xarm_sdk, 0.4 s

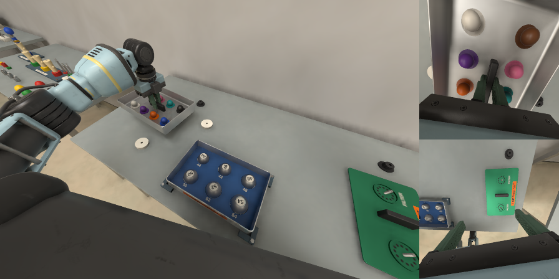R 410 -402 1150, 0 0 -100, 0 -100 0, 110. L 630 369 904, -1 1 -100, 93 -35 -1, 14. Base. Camera 194 19 1289, 61 15 -78, 25 -97 0
right.set_servo_cartesian([409.9, -402.2, 1150.5, 180.0, 0.0, 0.0])
right.set_gripper_position(850)
left.set_servo_cartesian([629.6, 369.4, 904.5, -179.5, -0.2, 69.2])
left.set_gripper_position(107)
base.move(0.0, 0.0, 0.0)

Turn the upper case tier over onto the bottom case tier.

right.set_servo_cartesian([409.5, -402.3, 1150.3, 180.0, 0.0, 0.0])
left.set_servo_cartesian([591.4, 317.4, 931.7, -179.5, 0.5, 39.4])
left.set_gripper_position(0)
